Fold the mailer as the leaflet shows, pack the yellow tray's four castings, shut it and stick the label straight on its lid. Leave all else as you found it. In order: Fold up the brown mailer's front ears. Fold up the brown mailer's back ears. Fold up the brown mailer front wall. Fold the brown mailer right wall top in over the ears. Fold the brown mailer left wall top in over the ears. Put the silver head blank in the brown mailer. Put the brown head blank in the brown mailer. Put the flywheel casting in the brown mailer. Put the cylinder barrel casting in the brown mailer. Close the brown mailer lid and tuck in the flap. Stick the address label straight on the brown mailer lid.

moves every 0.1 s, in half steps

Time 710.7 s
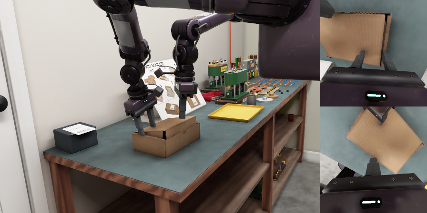C514 R514571491494600501489499599000e575479534 L485581490514597518437523426050e480474413

R476526519496498480500e462484466 L480472488510492497500
R492546506 L459436483520484496500
R502548499 L451428488529480496500
R504540498 L450444490532480497500
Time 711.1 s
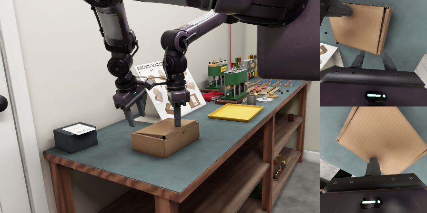C514 R512580493500600500489500599000e569480530 L476569488514592536447537424050e476471398

R504530500 L452466494531480495500
R503522501 L456482498529480496500
R503512501 L456494498529480496500
R504502503 L453496497529480496500
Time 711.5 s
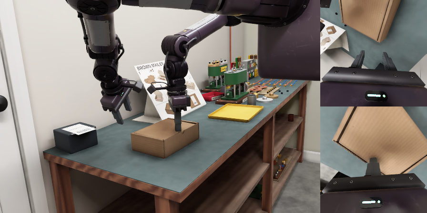C514 R512583493499600500489500599000e569482529 L465566487510581558460556428050e475476381

R507472512 L452496496529480496500
R509442529 L453494497532480497500
R507446555 L455494496532480497500
R507470578e526478520 L454492495529480496500
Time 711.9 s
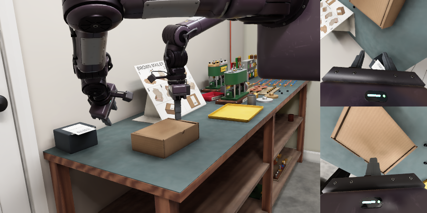C514 R513574502500600500489500599000e573478533 L454565486502565576473573438050e477483370

R505484588e525482518 L452494496529480496500
R504486588 L452494496530480498500
R503488587 L453494493529480496500
R503488580 L452494491531480495500
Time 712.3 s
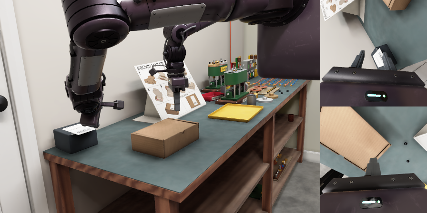C514 R513571522500600499489500599000e580474537 L442564485491546588484587453050e478490365

R504492550 L456496494532480497500
R504496516 L461500494530480498500
L465508498529480496500
L469518501531480495500
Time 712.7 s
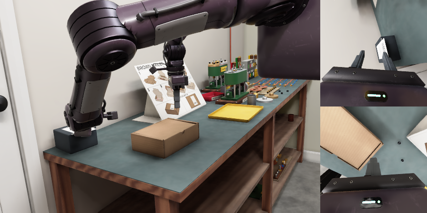C514 R513571526500600500489500599000e581474538 L433565484478525594494596473050e480499366

L478534505529480496500e507568544
L489550508530478498500e515582555
L494558510530478498500
L498558510528480497500
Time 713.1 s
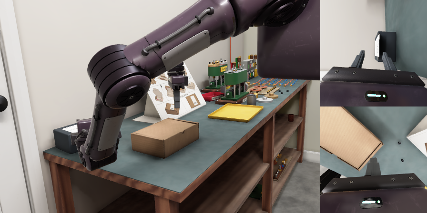C514 R513571526500600500489500599000e581474538 L430577486464505593499600495050e483516376

L503534505517488498500
L504510500506496499500
hold
hold
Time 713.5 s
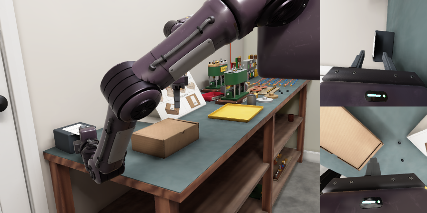C514 R513571526500600500489500599000e581474538 L430580486461500592500600500050e487524381

L503498501
hold
L504498503
R504500500 L505496502
hold
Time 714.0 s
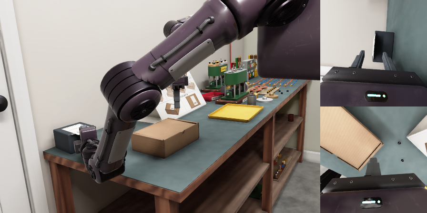C514 R513571526500600500489500599000e581474538 L430580486461500592500600500050e487524381

hold
L503498501
hold
L498498510500500500470
L491496530
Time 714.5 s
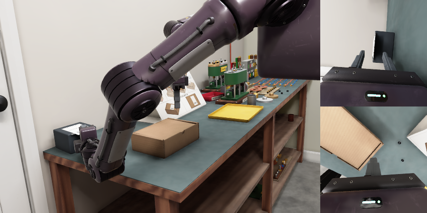C514 R513571526500600500489500599000e581474538 L429580488461500592500600500050e487525382

L488496538
L491498530
L495496516
L501496506
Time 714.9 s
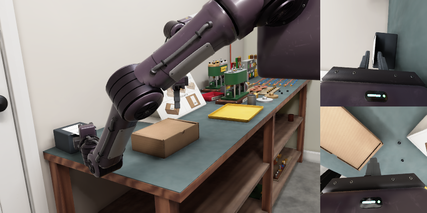C514 R513571526500600500489500599000e581474538 L427580494461500592500600500020e488526388

hold
hold
hold
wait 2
L502498499501500502480
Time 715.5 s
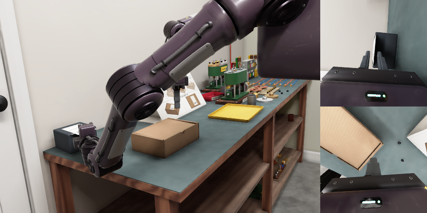C514 R513571526500600500489500599000e581474538 L427580494461500592500600500020e488526388

hold
hold
hold
hold
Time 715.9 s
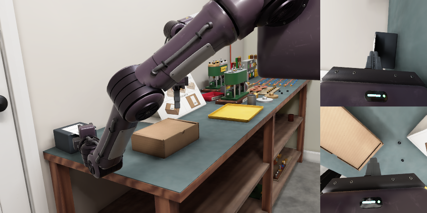C514 R513571526500600500489500599000e581474538 L427580494461500592500600500000e489527388

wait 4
L504496500
hold
hold
L508454489
L516414478
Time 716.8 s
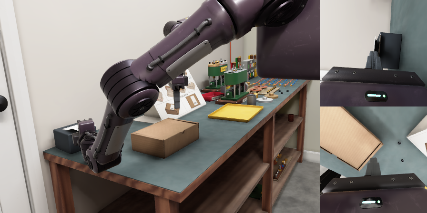C514 R513571526500600500489500599000e582474538 L427574493461500592500600500000e487524385

L532410472e469430433
L546422480500500500500
L570452495
L591484509500498500500
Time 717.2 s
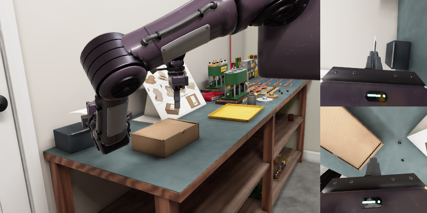C514 R513571526500600500489500599000e581474538 L440561489460500592500600500000e482511371

L599498511
L600498510
L602498509501498502500
L600496510e506522515
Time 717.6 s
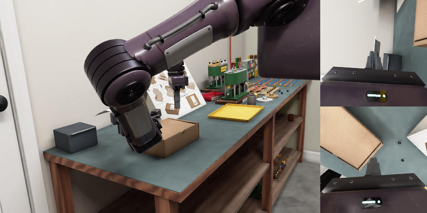C514 R513571526500600500489500599000e581474538 L462561492458500591500600500000e484514369

L600498510502498499500e506524520
L599498509500498500500e509530522
L599498509500498500500e515536524
L598498510e518540529
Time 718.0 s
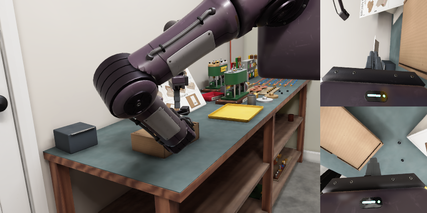C514 R513571526500600500489500599000e581474538 L484560493457500590500600500000e486520373

L599498509501498502500e520544534
L599500509501496502500e527548538
L598506510e536554538
L591516509500498500500e552564522
